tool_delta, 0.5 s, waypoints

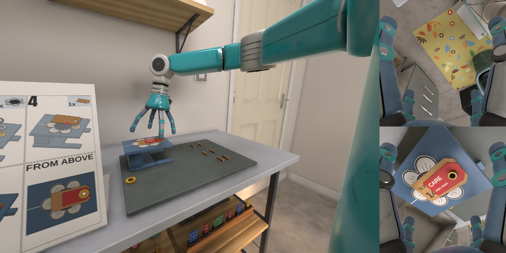R -125 119 457, -16 98 -8, 50 1 -87, 126, tips 0 -72 123, 73 0 123, 0 72 123, -73 0 123. L -379 -69 -111, 1 100 0, 70 -1 71, 126, tips 0 73 123, 73 0 123, 0 -73 123, -73 0 123. Base. Head -46 13. Camera 1058, 0 22 97, 100 0 0

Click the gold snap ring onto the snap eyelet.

R485533497498505482472t500517499i480500500m500480500r521500500 L500501500501500500500 B500500500 E502501
